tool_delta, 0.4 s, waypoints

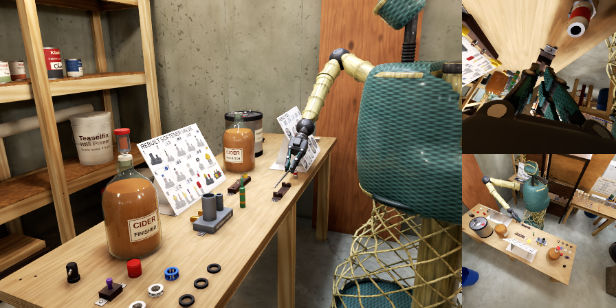R 245 485 1472, -42 63 -66, 89 15 -42, 12. Base. Camera 564, -1 27 96, 100 4 0

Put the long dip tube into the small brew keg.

R447433384496533497488
